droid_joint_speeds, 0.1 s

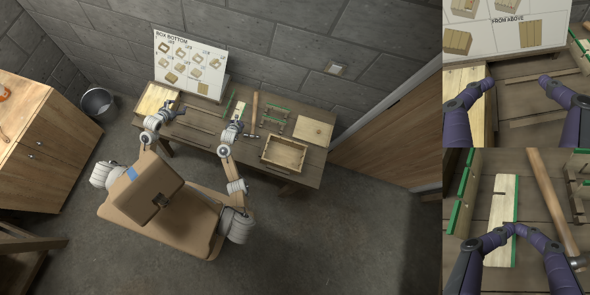R joints 31 -7 -39 76 36 -64 94, 581 -100 62, 71 -1 -70, -1 -100 0, 0, tips 0 -9 146, 0 4 147. L joints 12 -8 2 121 -10 -78 89, 519 226 166, 81 -11 -57, -14 -99 0, 59, tips 0 38 146, 0 -38 146. Torso joints 527. Base. Camera -4 -227 1385, 29 12 -95, 35 -94 -1

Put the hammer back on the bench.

[0.18, -0.08, 0.11, -0.46, -0.36, 0.13, 0.31, 1.00, 0.000, 0.000, 0.000, 0.000, 0.000, 0.000, 0.03, -0.02, 0.01, 0.03, -0.01, -0.05, -0.01, 0.53, 0.000, 0.000, 0.000, 0.000, 0.000, 0.000, -0.014, 0.000, 0.000, 0.00]
